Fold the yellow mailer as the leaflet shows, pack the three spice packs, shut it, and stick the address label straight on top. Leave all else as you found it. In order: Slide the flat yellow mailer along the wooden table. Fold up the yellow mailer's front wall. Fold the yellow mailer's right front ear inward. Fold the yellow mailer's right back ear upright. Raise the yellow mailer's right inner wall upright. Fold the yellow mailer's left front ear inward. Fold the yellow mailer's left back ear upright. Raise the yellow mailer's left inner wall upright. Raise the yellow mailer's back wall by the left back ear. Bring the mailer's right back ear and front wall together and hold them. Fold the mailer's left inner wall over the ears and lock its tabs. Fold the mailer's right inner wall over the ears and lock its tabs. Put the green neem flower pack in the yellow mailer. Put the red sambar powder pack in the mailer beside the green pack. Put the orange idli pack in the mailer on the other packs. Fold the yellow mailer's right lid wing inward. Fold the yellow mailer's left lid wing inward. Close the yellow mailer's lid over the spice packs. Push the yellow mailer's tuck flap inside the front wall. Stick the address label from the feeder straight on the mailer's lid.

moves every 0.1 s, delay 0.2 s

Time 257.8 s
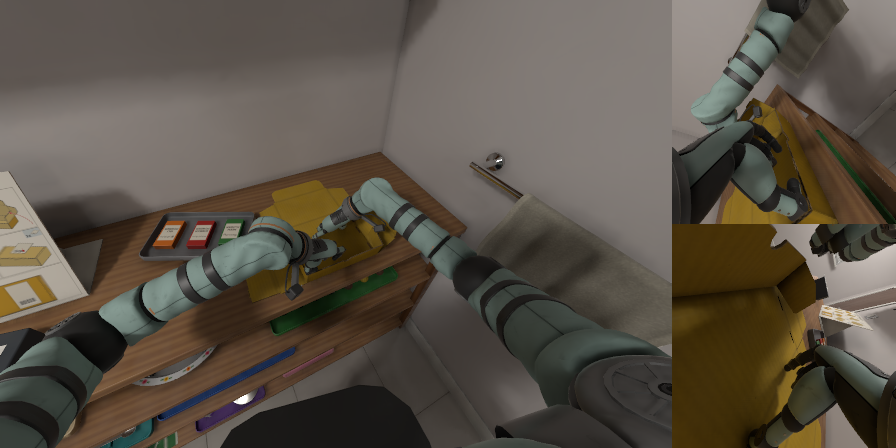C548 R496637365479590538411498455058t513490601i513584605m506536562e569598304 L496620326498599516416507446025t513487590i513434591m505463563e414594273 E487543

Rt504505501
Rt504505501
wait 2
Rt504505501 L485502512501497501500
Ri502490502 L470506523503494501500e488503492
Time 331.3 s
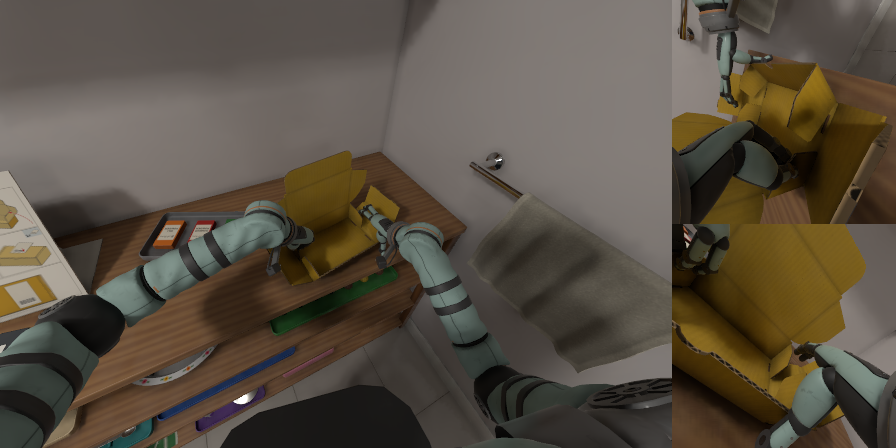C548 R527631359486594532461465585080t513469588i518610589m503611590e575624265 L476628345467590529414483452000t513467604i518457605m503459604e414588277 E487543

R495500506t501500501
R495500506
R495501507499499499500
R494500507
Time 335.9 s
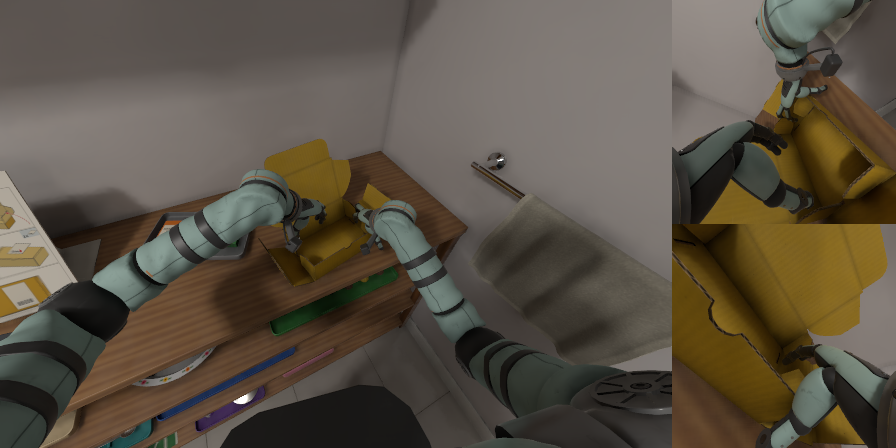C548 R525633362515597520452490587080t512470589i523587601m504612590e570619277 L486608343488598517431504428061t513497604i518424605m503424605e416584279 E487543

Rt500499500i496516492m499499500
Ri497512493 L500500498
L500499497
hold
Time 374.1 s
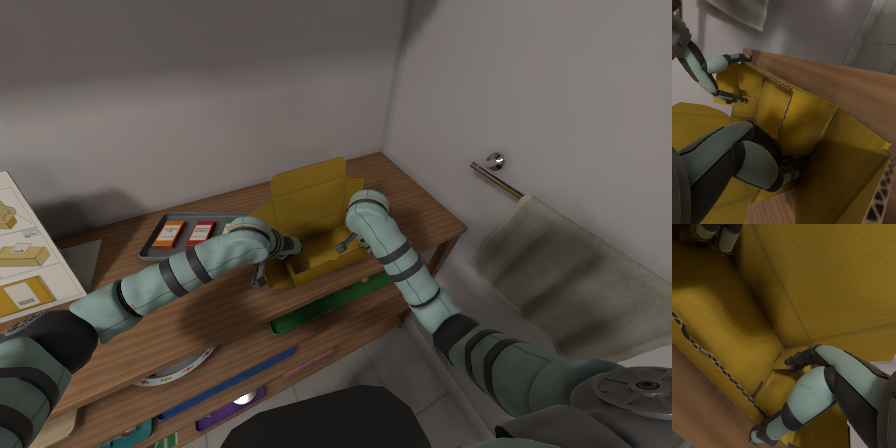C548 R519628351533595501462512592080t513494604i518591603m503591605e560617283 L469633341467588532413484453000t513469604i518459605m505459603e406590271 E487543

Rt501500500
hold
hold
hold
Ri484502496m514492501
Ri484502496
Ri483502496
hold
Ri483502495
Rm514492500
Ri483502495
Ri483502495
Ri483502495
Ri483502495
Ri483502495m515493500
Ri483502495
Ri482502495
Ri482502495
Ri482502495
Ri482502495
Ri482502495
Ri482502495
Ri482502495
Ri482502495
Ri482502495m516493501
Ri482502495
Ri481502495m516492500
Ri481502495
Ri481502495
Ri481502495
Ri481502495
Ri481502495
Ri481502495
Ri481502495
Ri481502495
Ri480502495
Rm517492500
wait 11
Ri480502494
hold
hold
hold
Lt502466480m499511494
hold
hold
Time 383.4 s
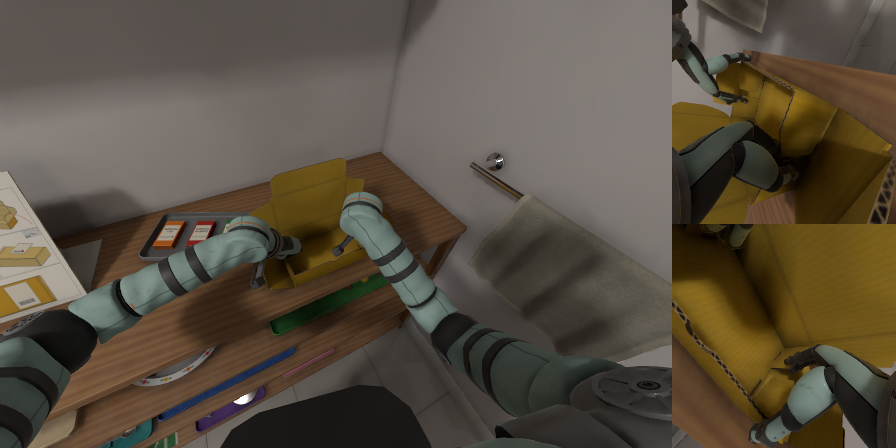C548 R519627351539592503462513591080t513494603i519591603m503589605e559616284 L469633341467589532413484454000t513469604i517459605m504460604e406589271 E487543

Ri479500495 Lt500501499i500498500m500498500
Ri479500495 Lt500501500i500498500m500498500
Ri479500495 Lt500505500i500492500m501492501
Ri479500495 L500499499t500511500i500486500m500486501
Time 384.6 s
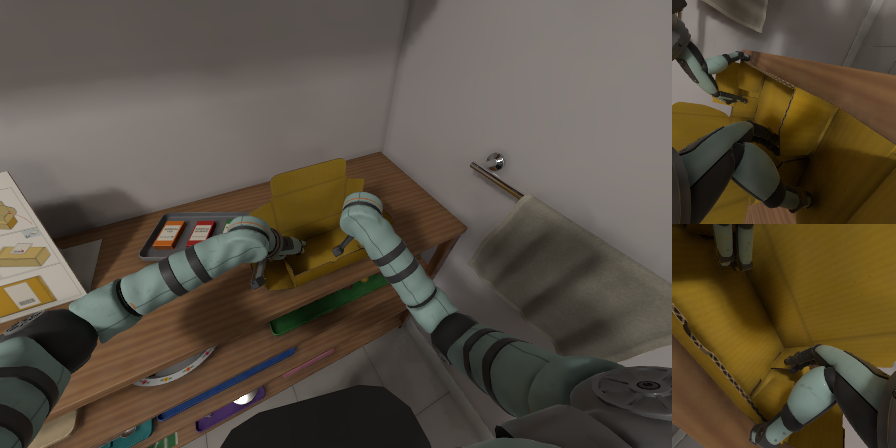C548 R519627351539592503462513591080t513494602i519591603m503589605e559616284 L469633341467589532413484454061t512497604i517424605m503424605e406589271 E487543

Ri480500495
Rt501501500i480500495 Lt501500500
Rt501501500i480500496m518494500 L500496499
L501480496
L503463494500499499500t500499500
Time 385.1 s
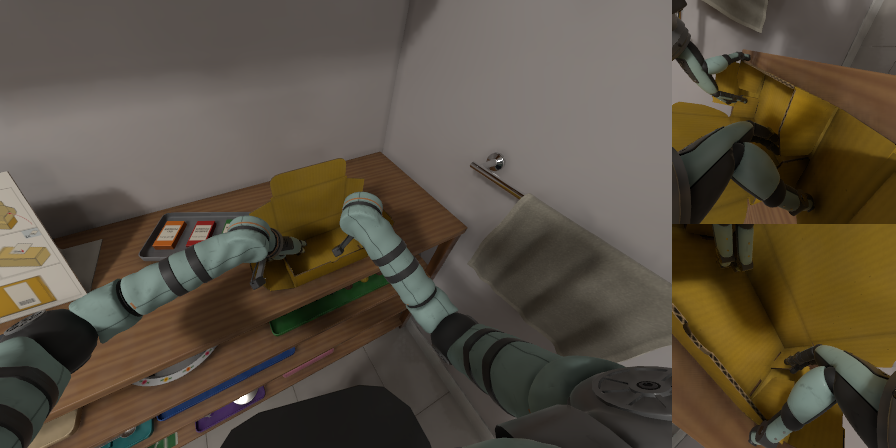C548 R519627351539592503462513591080t513493603i519591603m503589605e559616284 L469633341467589532413484454063t512499604i517424605m503423605e406589272 E487543

L506460495498497495500
L509465497496494490500
L510472499496492488500t500499500
L510478501495492487500
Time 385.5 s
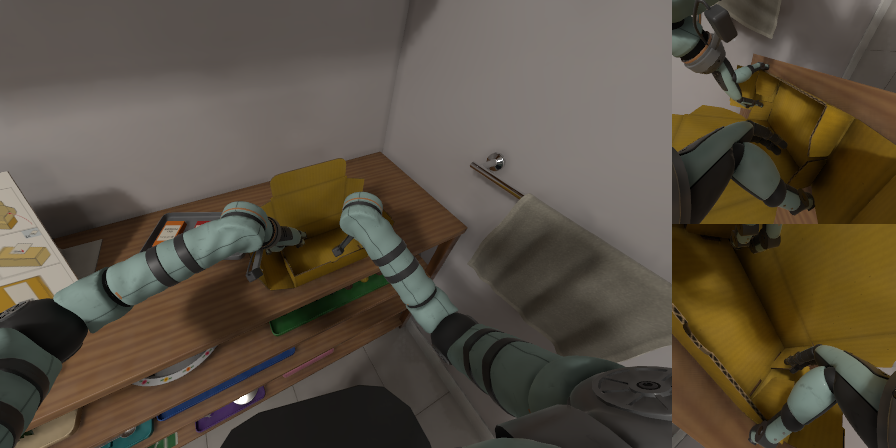C548 R519627351539592503462513591080t513493602i519591603m503590605e559616284 L471621339469590530413487452063t513499604i517424605m503423605e404584274 E487543

Ri480499496 L510480501495492487500
Ri480499496 L509483501496493488500
Ri480499496 L505489500498496492500
Ri480499496
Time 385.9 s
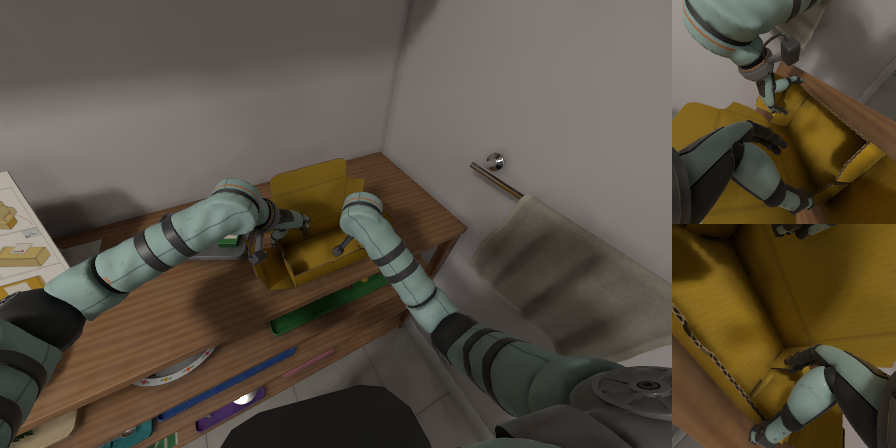C548 R519627351539592503462513591080t513493602i519591603m503590605e559616284 L476610339484597521419499442062t513498604i517424605m503423605e405581276 E487543

Ri480499496m518493499 L500499499
Ri480499496
Ri480499496
Ri480499496m518494499
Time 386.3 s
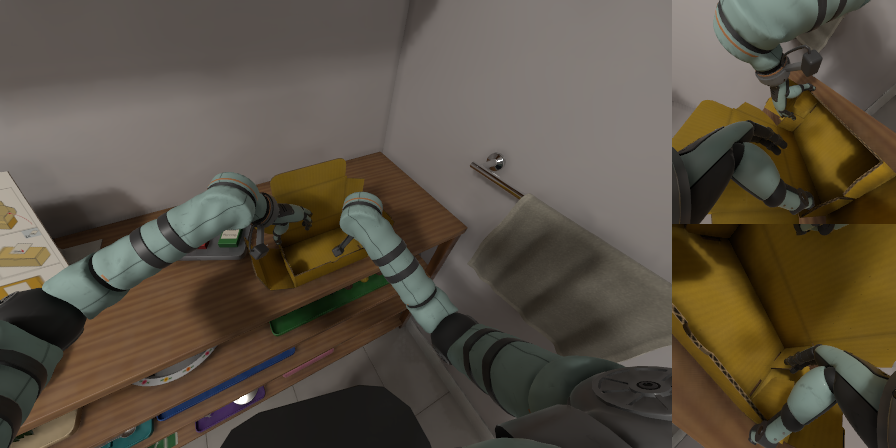C548 R519627351539592503462513591080t513493602i519591603m503589605e559616284 L477608339490598519421504439062t513498604i517424605m503423605e405581276 E487543

Ri480499496
Ri480499496 L500499500
Ri480499496
Ri480499496
Ri480499496 L500499499
Ri480499496
Ri480499496m518495500
Ri480499496
Ri480499496
Ri480499496m518494499
Ri480499496
Ri480499496
Ri480499496
Ri480499496
Ri480499496
Ri480499496
Ri480499496
Ri480499496
Ri480499496
Ri480499496
Ri480499496
Ri480499496
Ri480498496
Ri480498496
Ri480498496
Ri480498496
Ri480498496
Ri480498496
Ri480498496
Ri480498496m518495500
Ri480498496
Ri480498496
Ri480498496
Ri480498496m518494499
Ri480498496
Ri480498496
Ri480498496
Ri480498496
Ri480498496
Ri480498496
Ri480498496
Ri480498496
Ri480498496
Ri480498496
Ri480498496
Ri480498496
Ri480498496m518495499
Ri480498496
Ri480498496
Ri480498496
Ri480498496
Ri480498496
Ri480498496
Ri480498496
Ri480498496
Ri480498496
Ri480498496
Ri480498496
Ri480498496
Ri480498496
Ri480498496
Ri480498496
Ri480498496
Ri480498496
Ri480498496
Ri480498496
Ri480498496
Ri480498496
Ri480498496
Ri480498496
Ri480498496
hold
hold
hold
hold
Ri480498497
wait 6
Rt501500500
L491498497503498501500
L475498492507494502500
L463499487510492501500e472511472
L457500483510492499500e469513463
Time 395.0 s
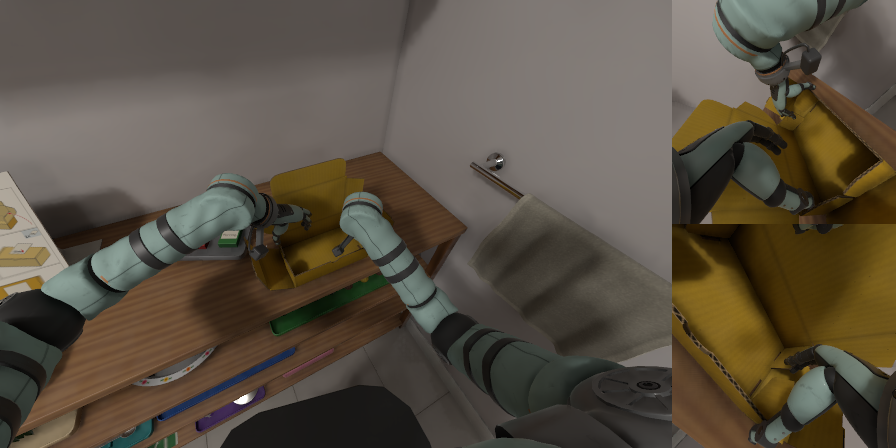C548 R519627351539592503462513591080t514493602i519591603m503590605e559616284 L475608339489597520421504438062t513498604i517423605m503423605e403582274 E487543

L456501481509492498500e468510459
L456501480508493498500e470507456
Ri480497497 L459504481508493497500
R501501499i480497497 L463509483510493495500
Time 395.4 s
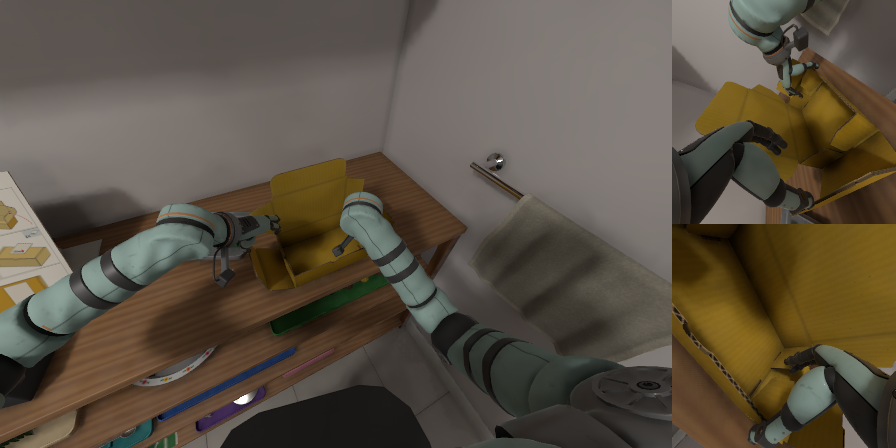C548 R520627351539592503462513591080t514493602i519591603m503590605e559616284 L458608332487593533430515430062t513498604i517423605m503423605e390586259 E487543

Rt500501500i480497497 L472516487512495493500
Ri480497497 L485523492513498491500
Ri480497497 L496527497513499490500
Ri480497497 L502528501513500489500
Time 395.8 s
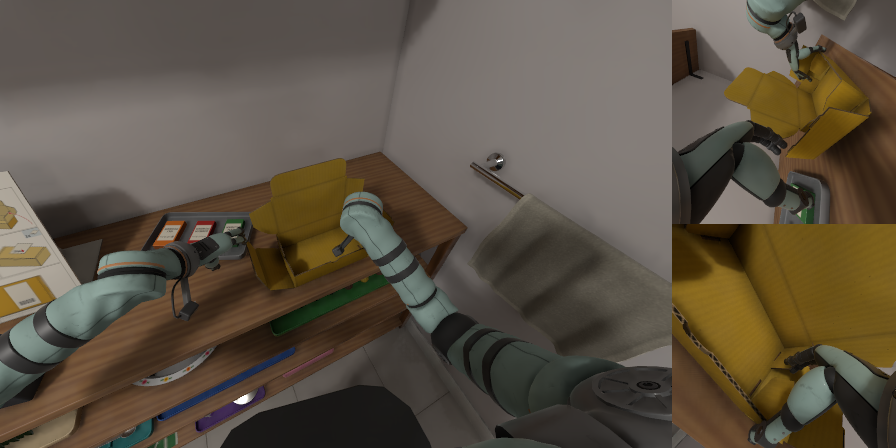C548 R520627351539592503462513591080t514493602i519591603m503590605e559616284 L442612326491588546438531428062t513498604i517423605m503423605e382591237 E487543

Ri480497497 L504522502510500492500
Ri480497497 L503510500
Ri480497497 L501502499501500499500
Ri480497497
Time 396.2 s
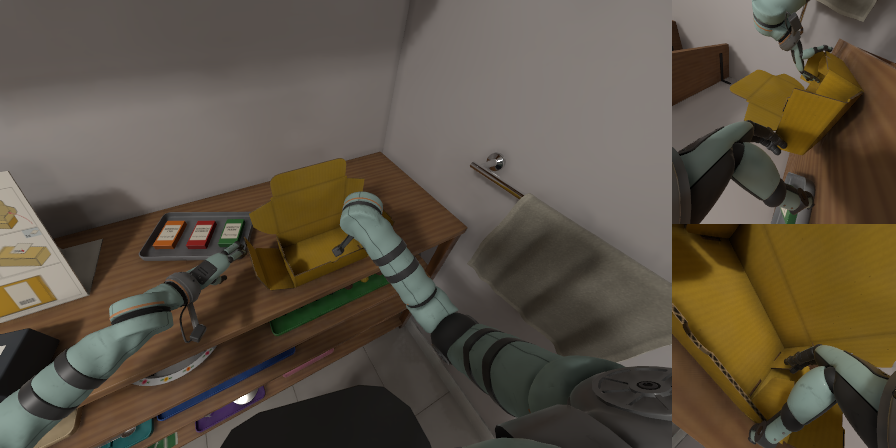C548 R520627351539592503462513591080t514494602i519591603m503590605e559616284 L442623326503579561444552435062t513498604i517423605m503423605e387603224 E487543

Ri480497497
Ri480497497
Ri480497497
Ri480497497 L501498500
Rt499500500i480497497 L506497503503500497500
Ri480497497 L516495508509500493500
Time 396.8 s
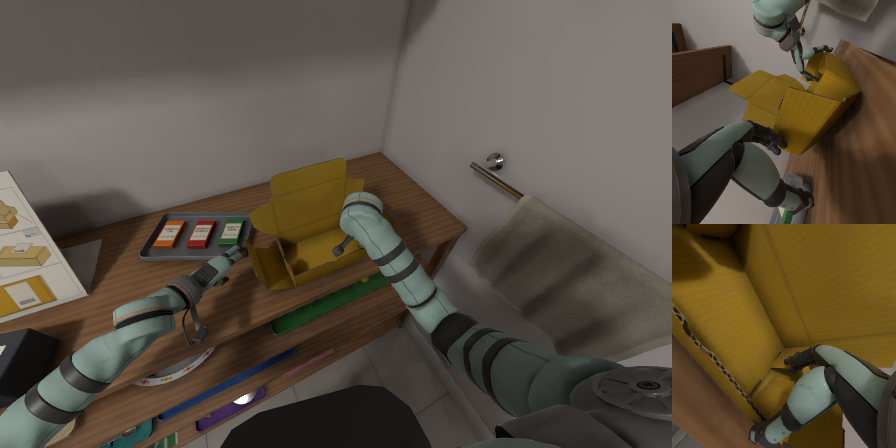C548 R519627351539592503462513591080t514494602i519591603m503590605e559616284 L442624326503579561445553435062t513498604i517423605m503423605e388604223 E487543

Ri480497496 L524493511512500490500
L526493513512500490500
L527495514510500492500
L527496514508502494500
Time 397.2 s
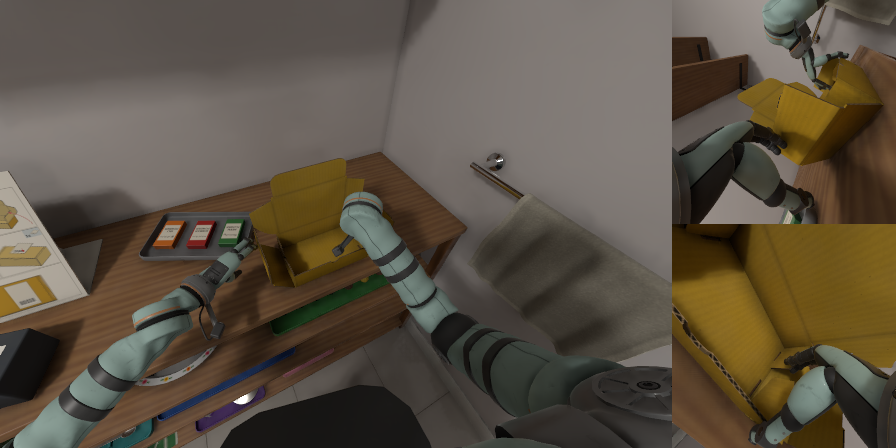C548 R520627351539592503462513591080t513493602i519591603m503589605e559616284 L450622331512569571452567443062t513498604i517424605m503423605e395611223 E487543

L527498514504504496500i501500500
L526501514500506500500
L526503515496507504500
Ri480498496 L526505515492507508500
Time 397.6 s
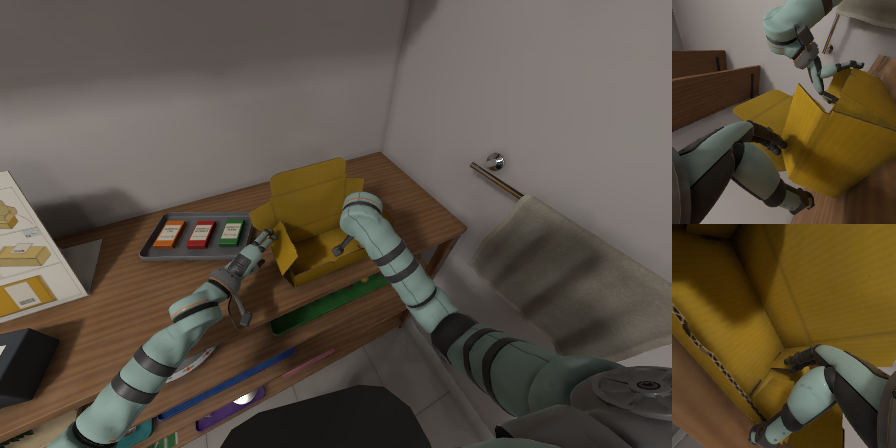C548 R519627351539592503462513591080t513493602i519591603m503589605e559616284 L462621337520561576455575452062t513498604i517424605m503423605e406618228 E487543

Ri480498496 L520504511492506508500
Ri480498496m518496499 L509501504
Ri480498496
Rt500501500i480498496
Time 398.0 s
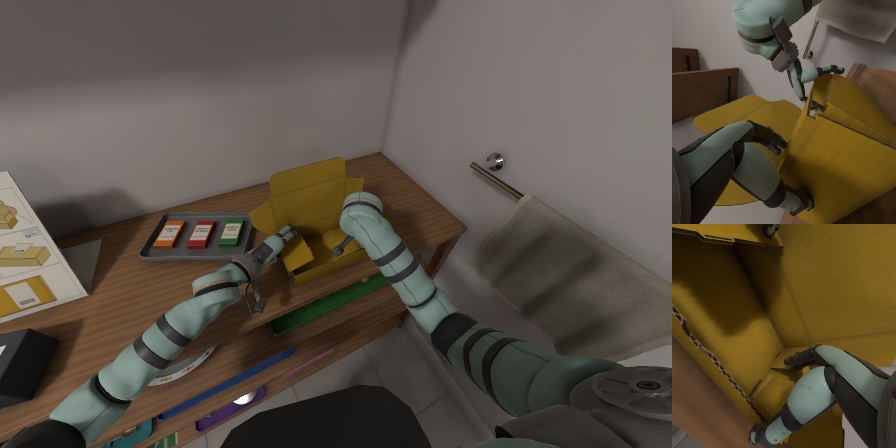C548 R519627351539592503462513591080t513493602i519591603m503589605e559616284 L471623343521570569444566450063t512499604i518423605m503423605e405613242 E487543

Ri480497496
Lt502498500
hold
Lt502497501
Li500501501
Lt503497501
hold
Lt502496500m500501500
Lt501493500i500504500m500503500
Rt501500500
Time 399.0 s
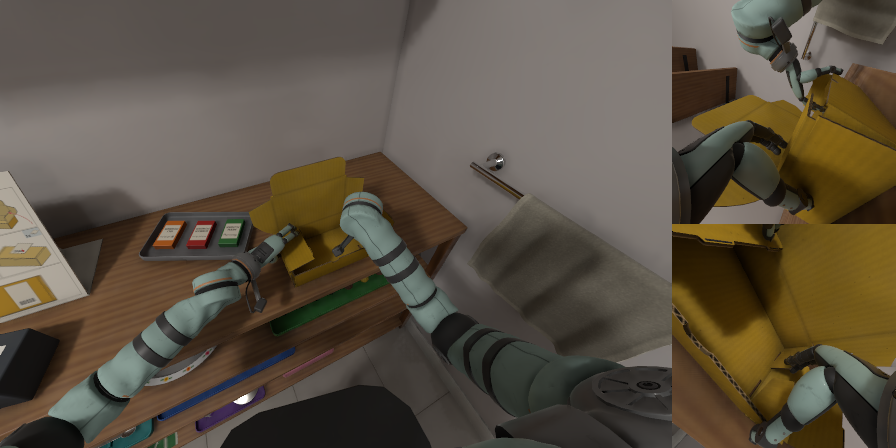C548 R520627351539592503462513591080t513494602i519591603m503590605e559616284 L471623343521570568444566450063t512498605i518423606m503423605e405612243 E487543

hold
Lt501493501
Lm500501500
hold
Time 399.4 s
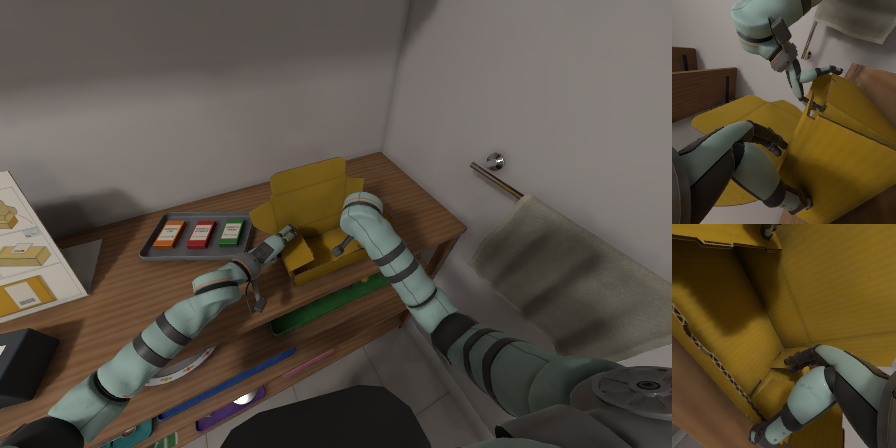C548 R520627351539592503462513591080t514493602i519591603m503590605e559616284 L471624343521570568444566450059t511497604i518425606m503426605e405612243 E487543

Lt502494500i500502500
Lt502496500i500501500
Lm500499500
Lt501497500i500500499
Lt501498500i500499500
Lm500499500
Lt502498500
Lt502499500
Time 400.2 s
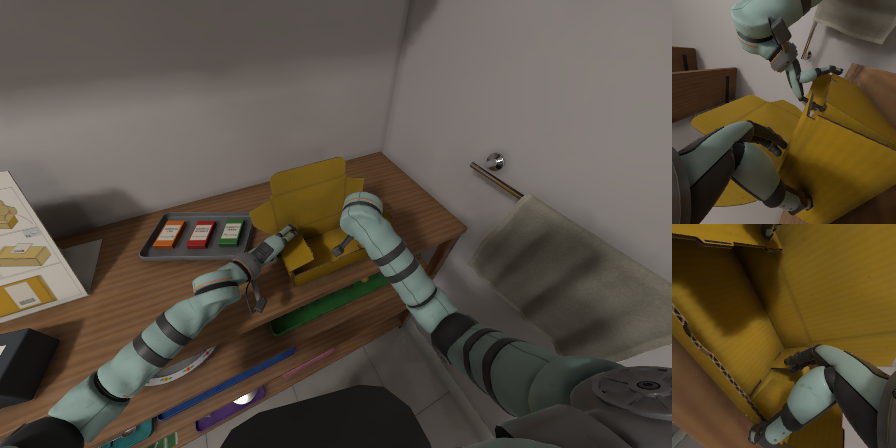C548 R520627351539592503462513591080t514493602i519591603m503590605e559616284 L471624343521570568444566450060t511498604i518424605m503426605e405612243 E487543

Rt500501500
hold
Li500499500
hold
hold
Ri480497497
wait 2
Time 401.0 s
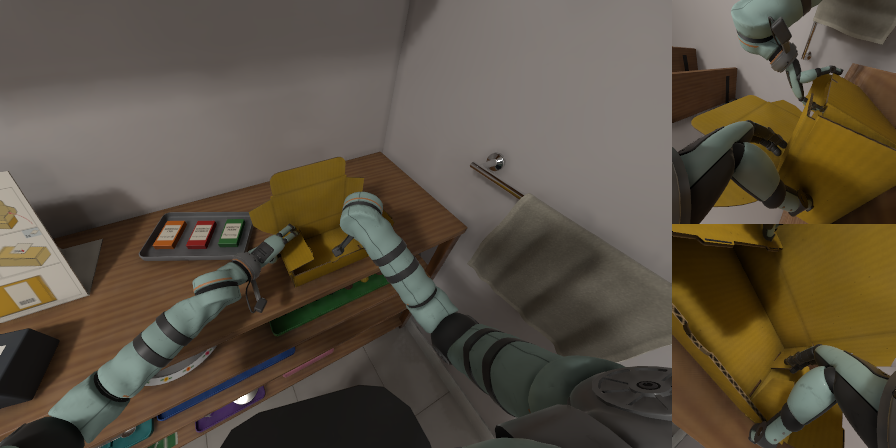C548 R520627351539592503462513591080t514494602i519591603m503590605e559616284 L471624343521570568444566450062t512499604i518423606m503425605e405612243 E487543

hold
Lt501499501
hold
Lm500499500
Lt501496500i500502500m500500501
Rt499500501 Lt501492500i500504500m500502500
Li500504500m500502500
Rt499500500i480496497 Lt502492500i500504500
Ri480496497 Lm500501500
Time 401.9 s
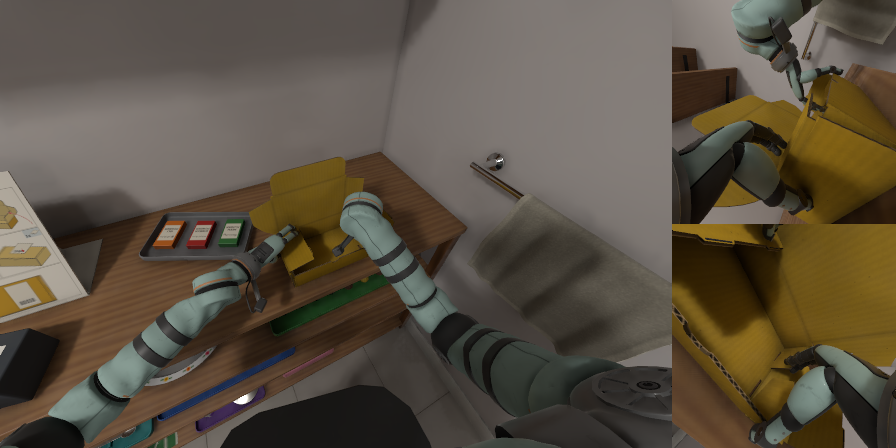C548 R520627351539592503462513591080t514494602i519591603m503590605e559616284 L471624343521570568444566450061t511498604i517424606m503425605e405612243 E487543

Rt500501500i480496497
Ri480496497
Ri480497497 Lt501495501i500502500
Lt501497501i500501500m500499500
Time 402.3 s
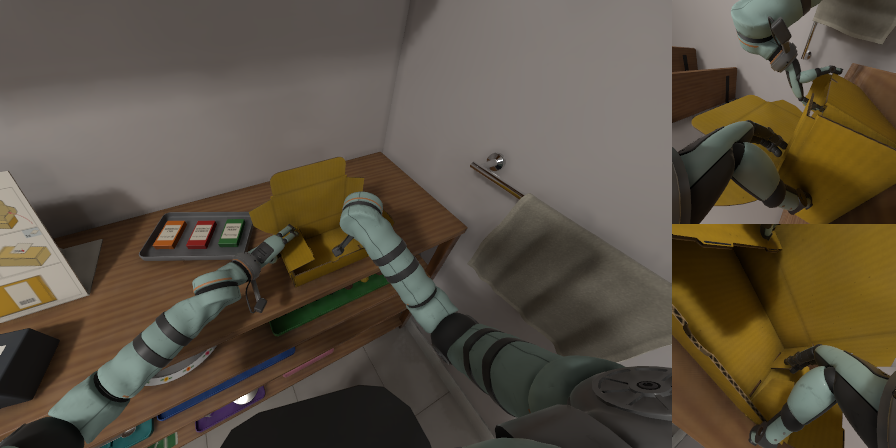C548 R520627351539592503462513591080t513493602i519591603m503590605e559616284 L471624343521570568444566450058t511497604i517425605m503427605e405612243 E487543

Li501500500
Lt501498500
Li500499500m500499500
hold
Lt502498500
hold
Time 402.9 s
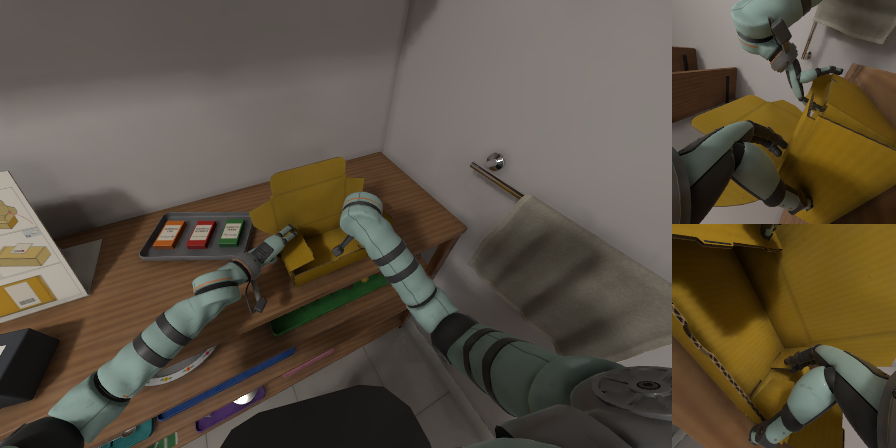C548 R520627351539592503462513591080t513493602i519591603m503590605e559616284 L471624343521570568444566450060t511498604i518425605m503426605e405612243 E487543

Ri480496497m519496500
Ri480496497
Ri480496497
Ri480497497 Lt501498500
Ri480497497m518494499 L501499502498501503500t501491501i500504501m500502500
Rt501501500 L502499506492504510500
L502501506488506514500i500504500m500502500
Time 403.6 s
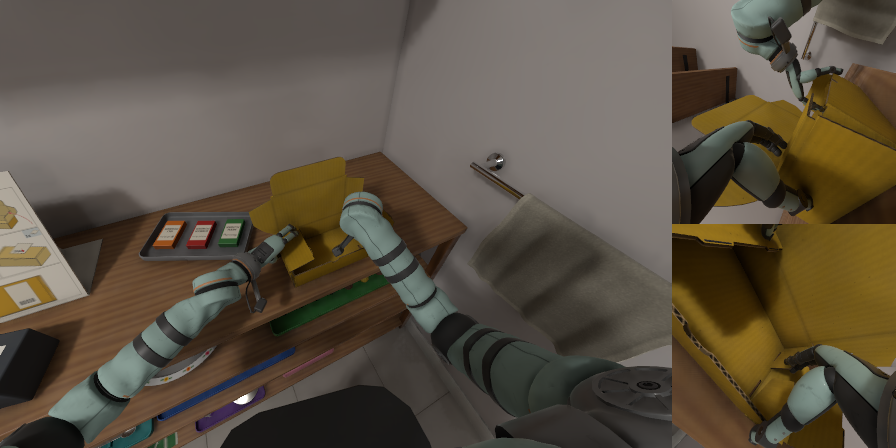C548 R520627351539592503462513591080t513493602i519591603m503591606e559616284 L471624343520570568443565450061t511498604i517424605m503426605e405612243 E487543

Rm518495499 L502502504487507516500t501492500
Ri480497497 L502504501487507517500t500493500
Ri480497497m518496498 L502506500488507517500t499493500i501502500m500502500
Ri480497497 L502507499488507517500i501503500m500503500
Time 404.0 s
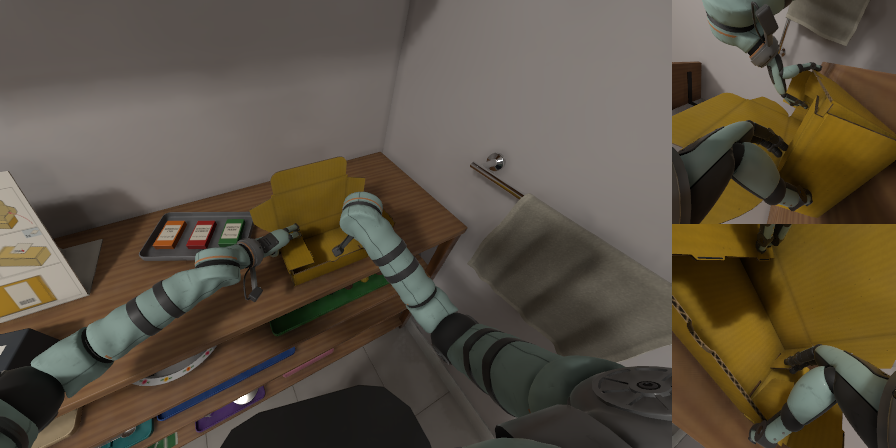C548 R520627351539592503462513591080t514494602i519591604m502589606e559616284 L471625344509584554427543446053t513494605i517428606m503428605e399599256 E487543

Ri480497497 L502508498489507517500t500495500i501504500
Ri480497497 L501508498492507516500t501495500i500505500m500503500
Rt499500500i480497497m519497499 L500507497496506514500i500505500m500503500
Ri480497497 L499507497499504513500t501495499i500505499m500504499
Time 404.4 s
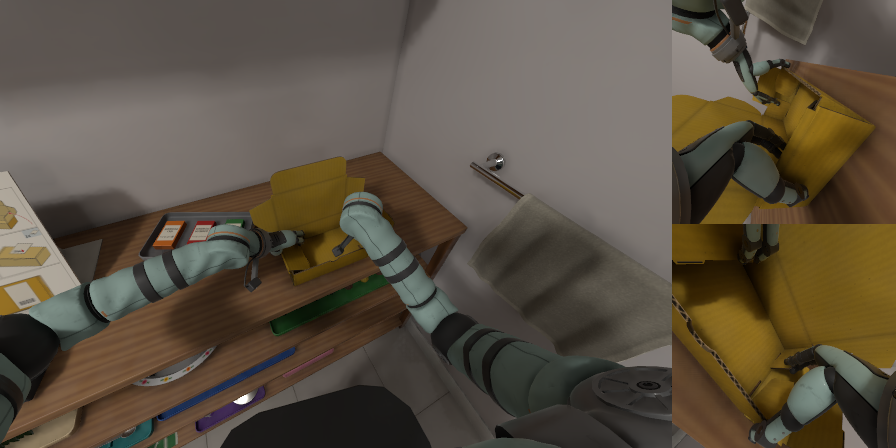C548 R519627351539592503462513591080t514494602i519591603m503588605e559616284 L471629343492591540415514450046t511489605i518430605m503431605e398585268 E487543

Rt499498501i480497497 L499506497501501511500t501495499i500505500m500504500
Rt499496501i480497497m519497499 L499504497502500508500t501495499i500505500m500504500
Ri480497497 L498502497504500505500t501496499i501505500m500504500
Ri480497497m519497499 L498500498503500503500t500496500i501505500m500504500
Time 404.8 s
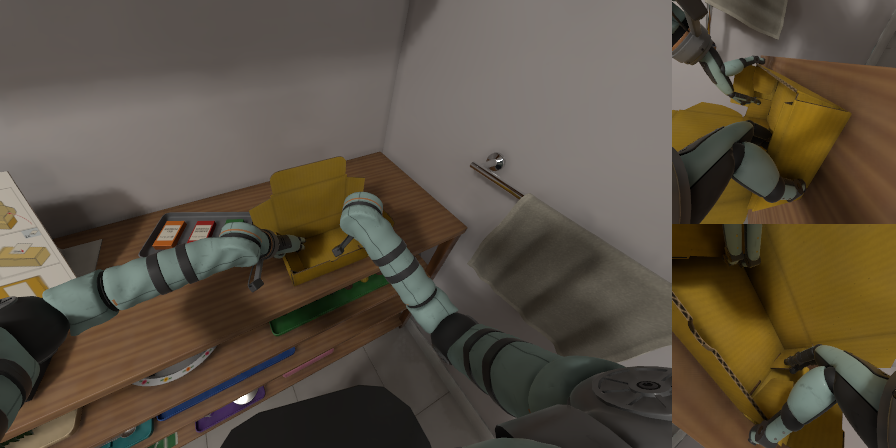C548 R519627351539592503462513591080t513492603i519591603m503589605e559616284 L470632343477589540412498453036t513483604i517434605m503435605e401582273 E487543

Ri480497496 Lt500497500i501505500
Lt500496500i500505500m500503500
R500499500500500500500m519497498 Lt500494499i500507499m500503499
Lt500493499i500508499m500504499
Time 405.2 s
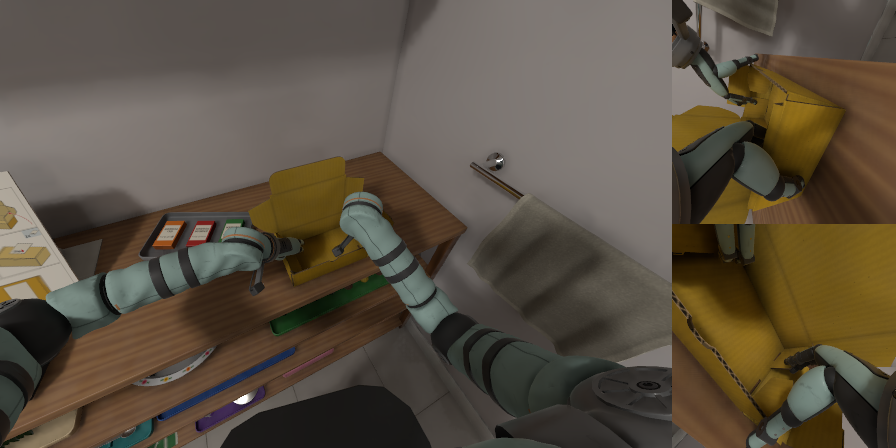C548 R519627351539592503462513591080t513488603i519591603m503590605e559616284 L470633342474587542412496453030t513480604i518436606m503439605e401583272 E487543

R500499499t500502501 Lt500491498i500508498m500504499
Lt500490498i500508499
Lt501489497i500509498
Rt500503501i480497497 Lt501488497m500504499
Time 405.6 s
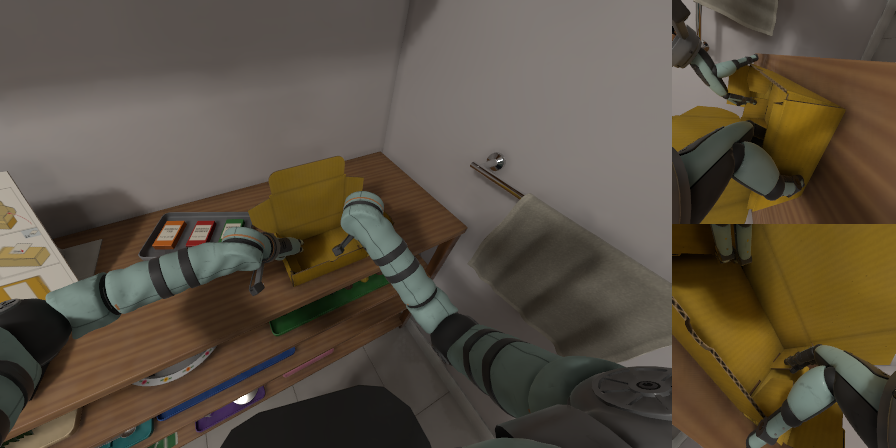C548 R519627351538593503462513592080t513488603i519591603m503590605e559616283 L470633342474587542412496453026t513479604i518439605m503441605e401583272 E487543

Ri480497497m519497499 Lt501487497i499510498
Rt501504501i480497497 Lt501486497i499511498
Ri480497497 L500498499501500499500t501485496m500504499
Ri480497497 L499497498506500498500t501483495i500512497m500505499
